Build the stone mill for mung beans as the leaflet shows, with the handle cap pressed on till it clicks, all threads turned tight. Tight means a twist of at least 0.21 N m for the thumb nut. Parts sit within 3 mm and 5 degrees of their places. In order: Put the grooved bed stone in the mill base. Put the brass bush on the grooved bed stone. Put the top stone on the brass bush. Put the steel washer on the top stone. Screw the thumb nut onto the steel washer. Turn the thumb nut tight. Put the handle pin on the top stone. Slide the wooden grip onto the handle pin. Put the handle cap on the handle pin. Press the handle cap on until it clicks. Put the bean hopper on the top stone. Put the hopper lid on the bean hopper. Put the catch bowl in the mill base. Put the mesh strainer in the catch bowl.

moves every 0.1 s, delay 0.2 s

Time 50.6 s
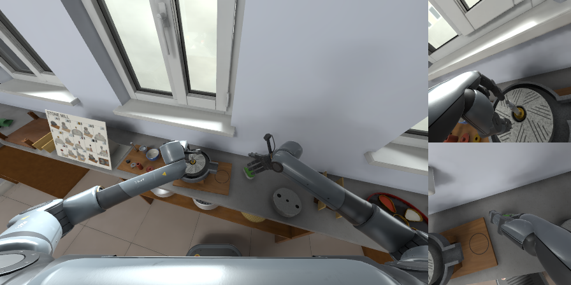C550 R541650334418556489546575548009t571587586i530610619m506616626r482609621e615596248 L469650349509600502520500402022t517481624i526427625m506457574r487460565e400598265 E500550

hold
L500500500
hold
L500499500
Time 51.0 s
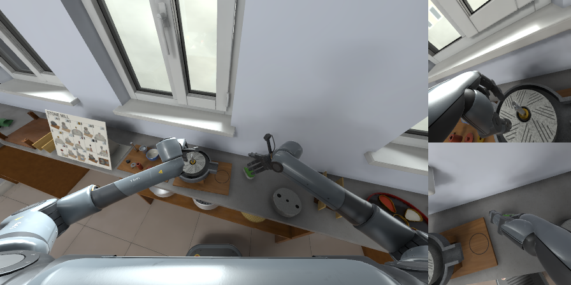C550 R541650334418556489546575548009t571587586i530610619m506616626r482609621e615596248 L468647349509600501520499402022t517481624i526427625m506456575r487460567e399597265 E500550

R498498500500501500500 L500497500499497498500
R496496499500502500500 L500494499498495496500
R494494499500503499500 L500490498497492493500
R492492498500504499500 L500486498496489491500
R491490498500505500500 L500484498496488490500e500500500
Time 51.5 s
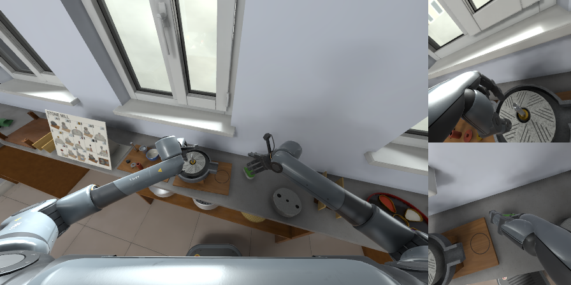C550 R540649334418556491547575547009t571587586i530610619m506616626r482609621e615596248 L468645349514599500525496403022t517481624i526427625m506456575r487460567e399597265 E500550

R490489498500505500500 L500484498495487489500
R490489498500505500500 L500483498495486489500
R490490499500505500500 L500483498495486489500
R490490499500505500500 L500484497495487489500
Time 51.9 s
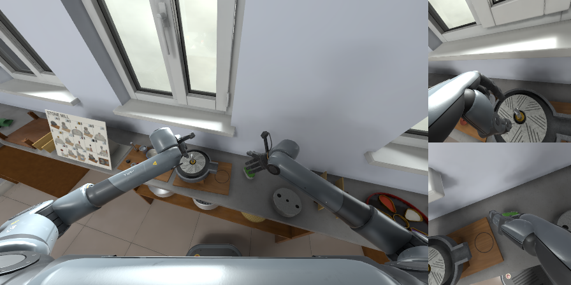C550 R536645334418557497551575543009t571587586i530610619m506616626r482609621e614598248 L469638348530595497542485411023t517481624i526427625m506456575r487460567e399598264 E500550

R489489498500505500500 L501485496494487489500
R489489498500504500500 L502488494494487489500
R490490498500504500500 L503490493495486489500
R490490498500505500500 L504492492495486489500
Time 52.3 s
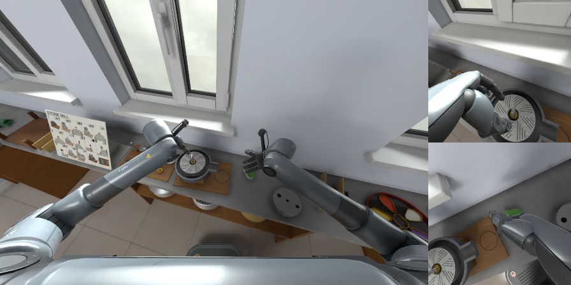C550 R531640333418557503554575539009t571587586i530610619m506616626r482609621e613599248 L470630347546589498556469423023t517481624i526427625m506456575r487460567e401600263 E500550

R490489498501505500500 L505494491495487489500e504507492
R490489498501505500500 L507496489495487489500
R489490498500505500500 L508498487495487489500
R489490498500505500500 L509500486495487489500
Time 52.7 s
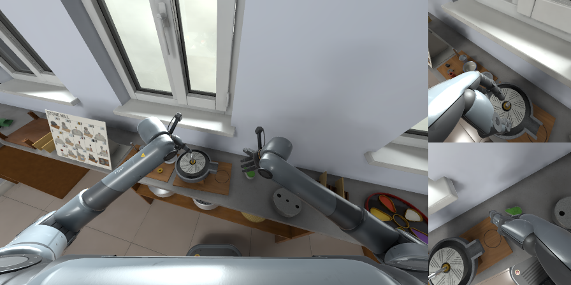C550 R527636332419557510557574535009t571587586i530610619m506616626r482609621e611601250 L472627343560580503564454439023t517481624i526427625m506456575r487460567e403604259 E500550

R490489498500504500500 L509501486495487489500
R490490498500504500500 L509501485495486489500
R490490499500505499500 L509501486495487490500
R491491499500504499500 L509502487496489491500
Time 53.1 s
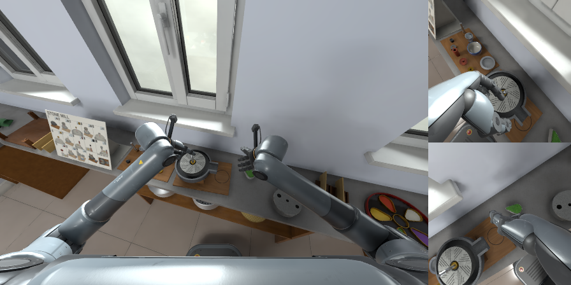C550 R523631332420558516559574531009t571587586i530610619m506616626r482609621e608604252 L476627337572569511565438456023t517481624i526427625m506456575r487460567e407609253 E500550

R493493499500503500500 L507502490497491492500
R495495499500502500500 L505501493497494494500
R497496499500502500500e499499504 L503500495498496497500
R498498500 L502500498499498499500
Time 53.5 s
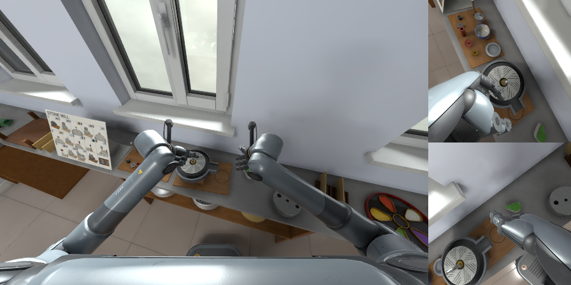C550 R519628332421558520562574527009t571587586i530610619m506616626r482609621e605605255 L480627332578559520562428471023t517481624i526427625m506456575r487460567e411614246 E500550

hold
L500500500
hold
hold
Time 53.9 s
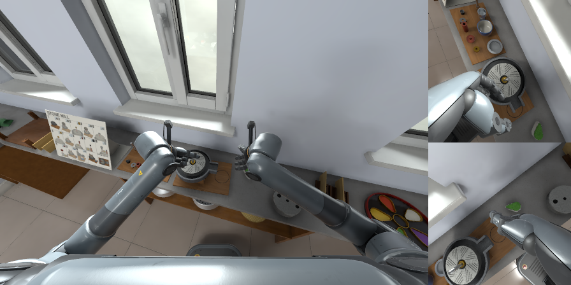C550 R519627331422558521562574527009t571587586i530610619m506616626r482609621e604605256 L481627331579558521562426473023t517481624i526427625m506456575r487460567e412615245 E500550

Lt509494500i501488500m500500506r500500501
Lt537477495i503466497m500489531r500499519
Lt551456480i506441480m500447549r499476546
Lt539441464i506446472m500397521r494426546
Lt518455469i504465474m500404492r491400509
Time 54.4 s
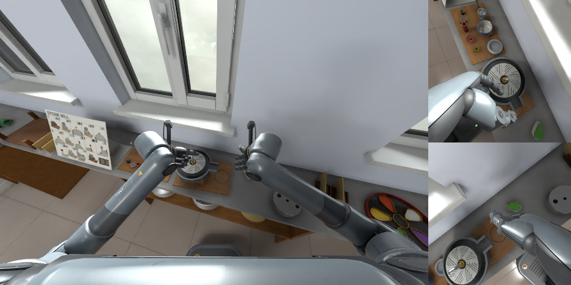C550 R519627332422558521562574527009t571587586i530610619m506616626r482609621e604605256 L481627331579558521562426473024t542468623i528403625m506453597r487461579e412615245 E500550

Lt502477483i502483483m500447478r493422482
Lt500494495m500481482r496464477
Lt498495496r499487487
Lm500495494
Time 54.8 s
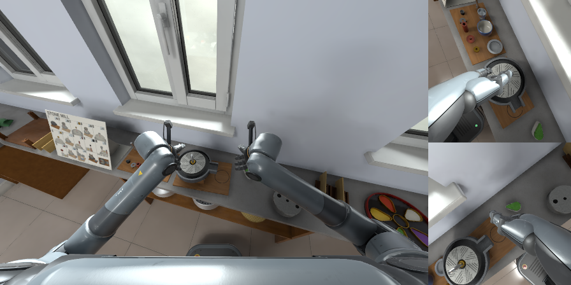C550 R519627331422558521562574527009t571587586i530610619m506616626r482609621e604605256 L481627331579558521562426473048t572417589i534355594m506350605r479360602e412615245 E500550

B500500498
B500500491
B500500477
R501500500 L501500500 B500500462
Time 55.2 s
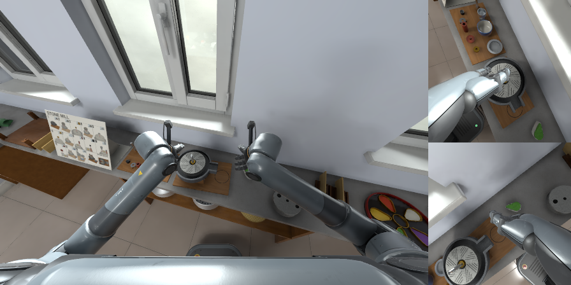C550 R519627331422558521562574527009t571587586i530610619m506616626r482609621e604605256 L481627331579558521562426473048t571413586i534354592m506343597r478352593e412615245 E500550

B500500449
R503500499 B500500440
R502500499 L502500500 B500500433
B500500428
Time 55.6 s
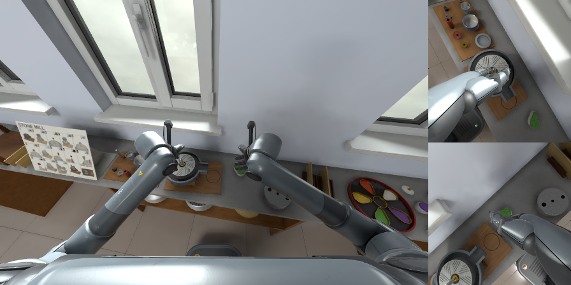C550 R519627331422558521562574527009t571587586i530610619m506616626r482609621e604605258 L481627331579558521562426473048t571413586i534354592m506343597r478352593e412615243 E500550

B500500426
B500500428
B500500432
B500500439
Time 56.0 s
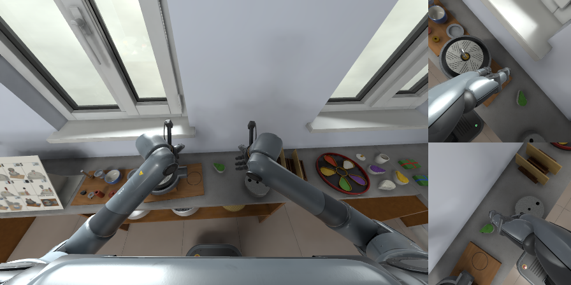C550 R519627331421558521562574527009t571587586i530610619m506616626r482609621e604605258 L481627332579558521562426473048t571413586i534354592m506343597r478352593e411615243 E500550

B500500448
B500500458
R499500500 B500500472
L499500499 B500500487
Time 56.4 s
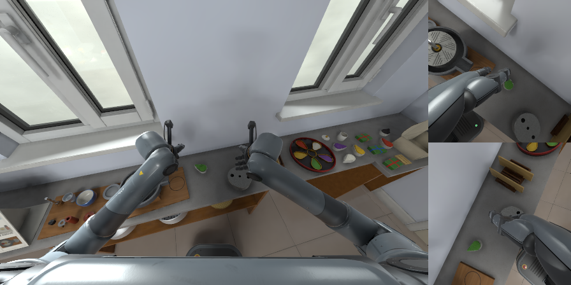C550 R519627331421558521562574527009t571587586i530610619m506616626r482609621e604605257 L481627332579558521562426473048t571413586i534354592m506343597r478352593e412615244 E500550

R498500500 L498500499
hold
hold
hold
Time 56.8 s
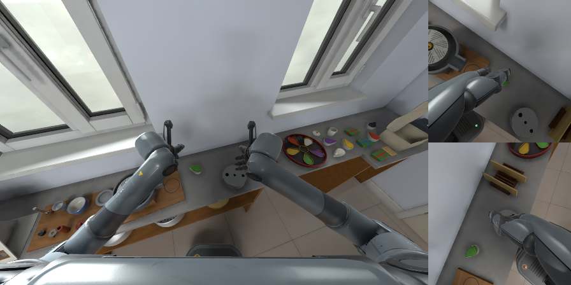C550 R519627331421558521562574527009t571587586i530610619m506616626r482609621e604605255 L481627331579558521562426473048t571413586i534354592m506343597r478352593e412615245 E500550

hold
R505504500m500499501 L508504501i500503504m500503504r500503504
R510509501i500499500r500499500 L516510501i499508509m500509510r501508510
R517515501 L526516502i499511511m500512512r501511512
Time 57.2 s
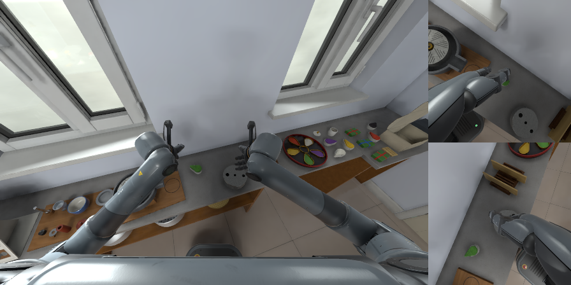C550 R519627331421558521562574527009t571587586i530610619m506616626r482609621e604605255 L481627331579558521562426473048t571413586i534354593m506344597r478352593e412615245 E500550

R522519502i500499500 L534521504i499510509m500511510
R525523502500501500500 L539524504500501500500i498513510m500514511r501509507
R527524502 L542526504i498521514m500523515r501514510
R527524502 L542526504i497523513m500526514r502519511e523505513
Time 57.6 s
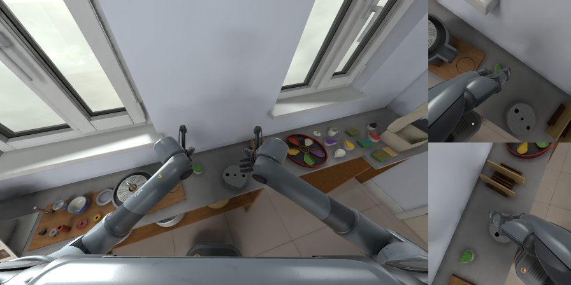C550 R527634332421558521562574526008t571587586i529609619m506615627r482608621e608604250 L494635333579558520562426473035t571413586i532366605m506357611r479364606e418617248 E500550

R527525502 L542526504i499512506m500512506r502522511e523504513
R524526505500501500500 L540527505i499508503m500508503r501511505
R521526507 L537527506i500501500m500501500r500502501
R514524509e500500500 L527527510501501499500t499499500i500504501m500505502r500504502
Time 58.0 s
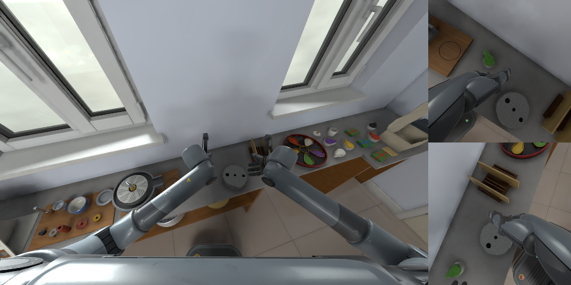C550 R538646333422558522562574526008t571587586i529608619m506615627r482608621e612602242 L512647335579558520561426472012t571413586i530388618m506381625r481387619e428619254 E500550

R507521510e498502505 L515525512t497497499i499507502m500509503r501508503
R502515509 L506520511500500500500t495496499i499508502m500509503r501509503
R499509506 L501513508t501501501i500499500m500499499r500500499
R500504503 L499506504m500495498r500497499
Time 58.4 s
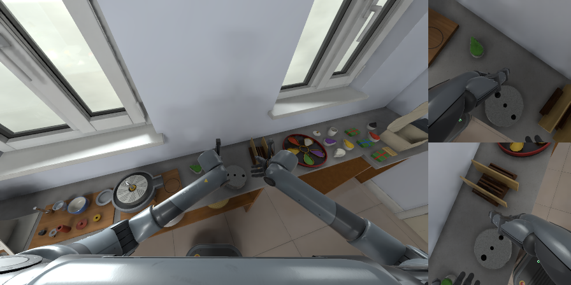C550 R543656337422558522562574526008t571587586i529608619m506615627r482608621e612602242 L523658339579558519561426471003t569411585i529395620m506389628r482393622e437620258 E500550

L499501501
hold
hold
R499503501 L499502502
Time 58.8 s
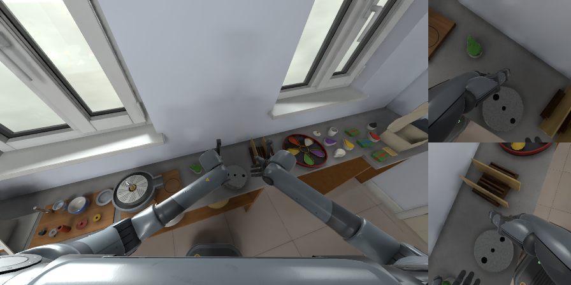C550 R544657339422558523562574526008t571587586i529608619m506615627r482608621e611603243 L523661341579558519561426471007t570413586i529392620m506386627r482392621e438620259 E500550

R499506504500500501500 L499505503499500500500
R500510507 L498509505499499499500
R500514508500500501500 L498512507499499499500
R500517508501500501500 L498514507
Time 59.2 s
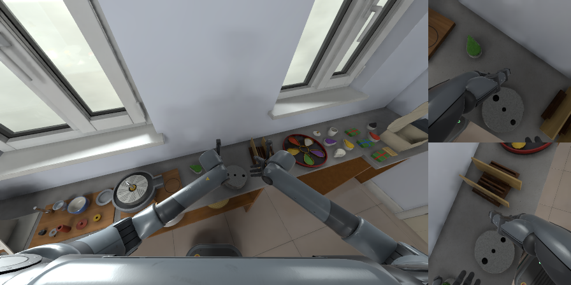C550 R543659340421557523562574526008t571587586i529608619m506615627r482608621e610603243 L523662342579558519561426472008t571413586i529392620m506385627r482392621e439620260 E500550

R500518507501500501500 L498515505499500500500
R500518505500500501500 L499516502e500499503
R500519502 L500516501
R498519500 L501517500500500500500
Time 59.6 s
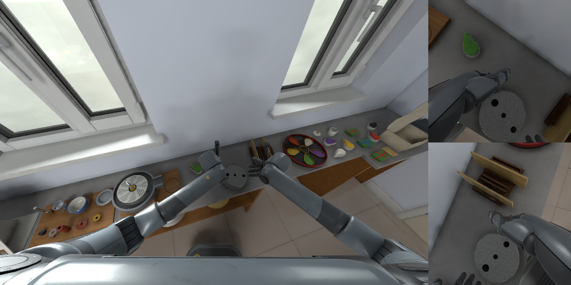C550 R543667343420556523560575526008t571587586i529608619m506615627r482608621e607606245 L522669344580557519560425474008t571413586i529392620m506385627r482392621e440620260 E500550

R497518500 L503515499
R495513500 L505510499
R493506500 L507505500
R492502500 L508502500
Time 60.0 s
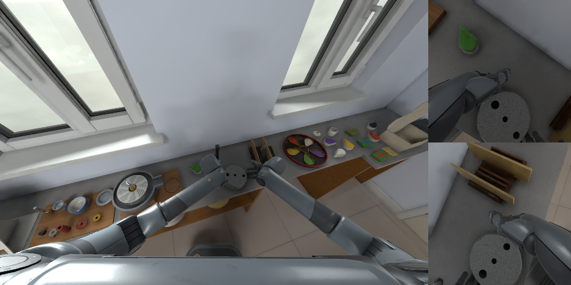C550 R542675344420556523560576526008t571587586i529608619m506615627r482608621e604608246 L523675344580557518560425474008t571413586i529392620m506385627r482392621e441620261 E500550

R491501500 L508500499r500501500
R489501500 L510500499
R487501500m500497501e497502503 L513501499r500504501
R486501500m500495501r501495502 L515501499m500504502r501506502
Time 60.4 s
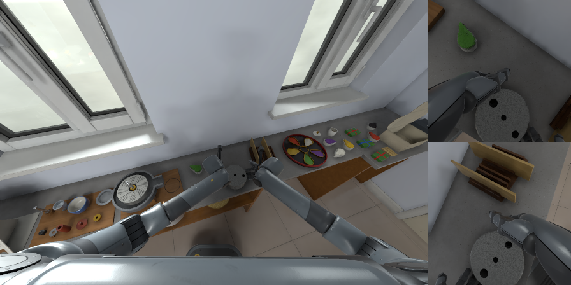C550 R540675344421557523562574526009t571587586i529608619m506618626r482612619e602610247 L525676345579559519562426474009t571413586i529392620m506382625r482388620e443620262 E500550

R484502501m500493502r501492503 L516501499m500506503r501509503
R483502501m500491503r501490504 L517501500m500509504r501511504
R483502500m500489504r501488505 L517501500m500511504r501513505
Rm500487505r501485506 L516501499m500514505r502516506
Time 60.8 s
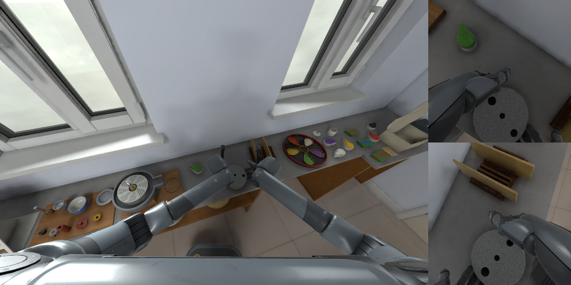C550 R539675345423560523564572526012t571587586i529609619m506622624r481616617e601610249 L526676345577561519564428474012t571413586i529391619m506378624r481384617e446619263 E500550

Rm500485505r502483507 Lm500515505r502517506
R484502500i500498501m500483506r502481507 Lm500516506r502519506
Rm500482506r502480507 Li500501500m500518506r502520507
Rm500481506r502478507 L515500498m500519506r502522507
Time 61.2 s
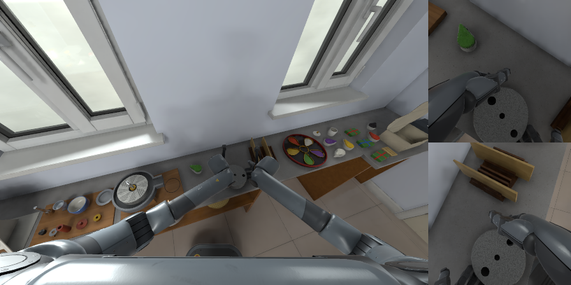C550 R538675344424561523565571525012t571587586i530610619m506622623r481617618e601610249 L527676345576563519565429474012t571413586i529391619m506378624r481384618e447619264 E500550

R482497499i500498501m500480506r502477507 L515495498m500519506r502522507
R480490499m500479506r502476507 L514488497m500520506r502523506
R478481498m500478506r502474507 L511479497m500521506r502524506e495500498
R476471498m500476507r503473507 L509468496m500523506r503526507e493499499
R473463496m500475507r503471507 L506460494m500524506r503528507e492499497
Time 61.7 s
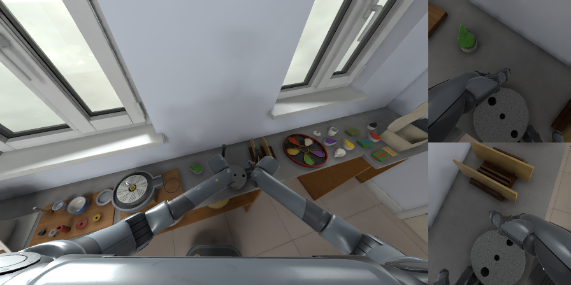C550 R538675343425562523566571525011t571587586i529609620m506621624r481616618e601610248 L526676344575563519566429475011t571413586i529392619m506379625r481385618e445619262 E500550

R470459495i500499500m500474507r503470506 L504458493m500525506r503529507e491500496
R466459494m500473506r503469506 L501457492m500526506r503530506
R462461493i500500499m500473506r503468506 L498458491m500527506r503532506
R459461491i500501499m500473506r503468506e493504507 L495459490m500528506r503533506
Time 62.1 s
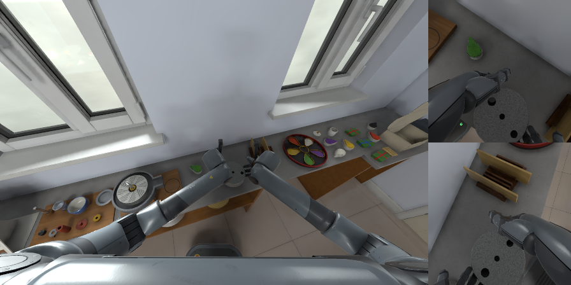C550 R534662342424561523565571525010t571587586i529608620m506620625r481614619e602609248 L522663343575563519566429475011t571413586i529392619m506380625r481385619e440619262 E500550

R456461490m500472506r503467506e491504509 L493461489m500528506r503533506
R455463489i500501500r503466505e488506510 L492462488500500491500m500528506r503534506
R455464489501498509500m500471506 L492463488m500529506r503535506
R456465489r503465505 L493465488m500530506r503536505
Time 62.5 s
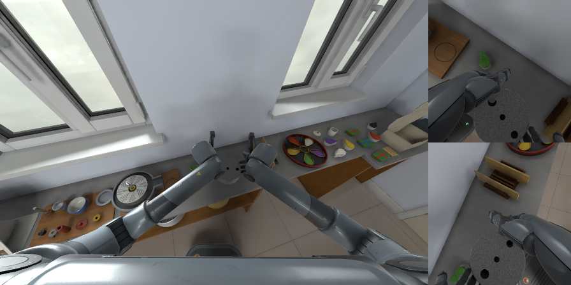C550 R525648339425562523566571525009t571587586i529608619m506618625r481613619e601609251 L512648339575563519566429475010t571413586i529392619m506381625r481387619e433619259 E500550

R458467489501498509500m500471505r503465505 L495467488e491500492
R461471490m500471505r503465505 L499471489501501491500m500531506r503537505e493500494
R464475491r503464505 L503476491m500531505r503537505e497501494
R469481493m500471505r503463505 L507482493m500531505r503537505
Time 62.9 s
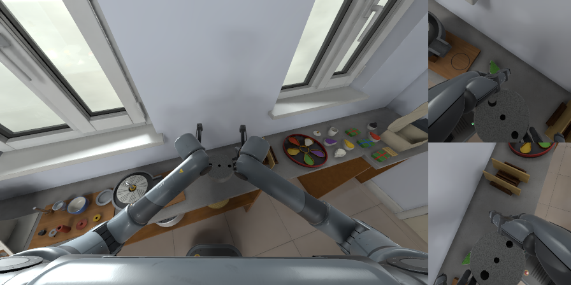C550 R515635335425562523566570525009t571587586i529608619m506617626r482612619e597610257 L501635335575563520566429476009t571413586i529392619m506382625r482388619e426618256 E500550

R473486494m500470505 L512486494m500532505
L516491495
Lm500532505
R480495497m500470505 Lr503537504
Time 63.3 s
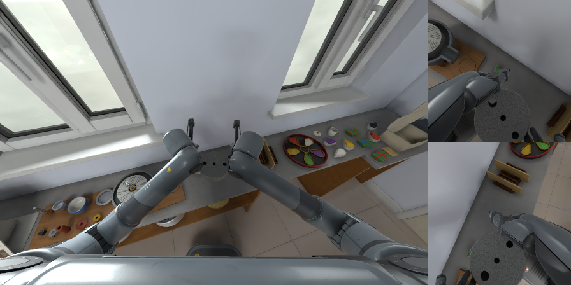C550 R509628334425563523567570526009t571587586i529608619m506617626r482611619e593610261 L496629334574564520567430476009t571413586i529392619m506383626r482389620e423617255 E500550

Rm500469505 L519495497m500532505
Lm500533505
L520495497 B500500501
B500500503
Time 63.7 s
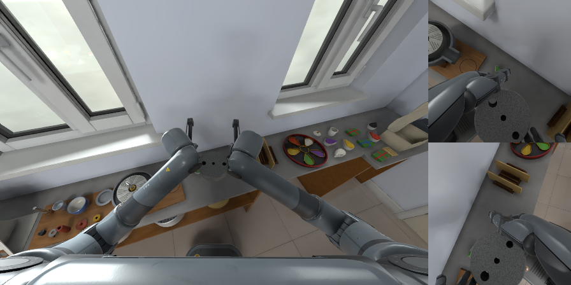C550 R509628334425563523567570526009t571587586i529608619m506616626r482611619e593610262 L495628333574564520567430476009t571413586i529392619m506384626r482390620e423617255 E500550

R481495496m500468504 Lm500533505 B500500506
B500500509
Lm500533505 B500500511
Lr503536504 B500500513
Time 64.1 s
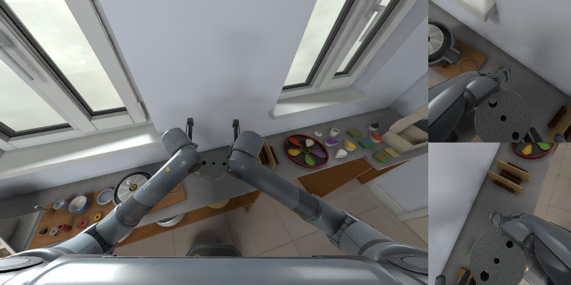C550 R509628334425563522567570526008t571587586i529608619m506616626r482611620e593610261 L495628333574564520567430476008t571413586i529392619m506384626r482390620e423617255 E500550

Rr503463504 Lm500534505 B500500514
Rm500468505 B500500515
Lr503535505 B500500516
B500500516
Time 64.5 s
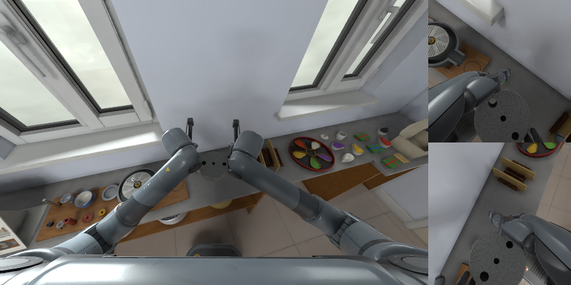C550 R509628333426563522567570526008t571587586i529608619m506615626r482610620e593610261 L495628333574564520567430476008t571413586i529392619m506384626r482390620e423617256 E500550

B500500517
B500500517
Lm500534505r503535504 B500500516
B500500515
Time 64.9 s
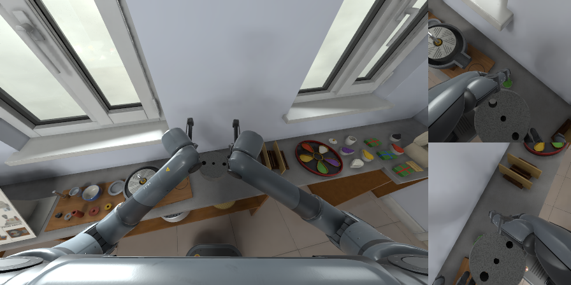C550 R509628333426563522567570526008t571587586i529608619m506615626r482610620e593610261 L495628333574564520567430476008t571413586i529392619m506384626r482390620e423617256 E500550

B500500514
B500500514
Rr503464504 B500500512
B500500510
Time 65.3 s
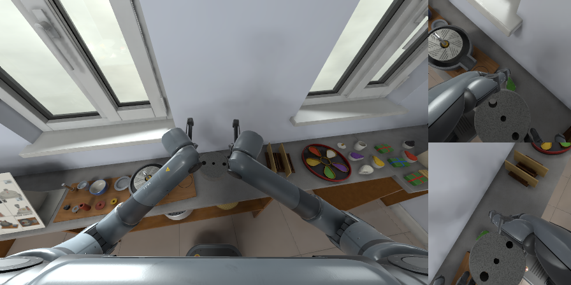C550 R509628334426563522567570526008t571587586i529608619m506615626r482610620e593610261 L495628333574564520567430476008t571413586i529392619m506384626r482390620e423617256 E500550

B500500507
B500500505
hold
B500500501
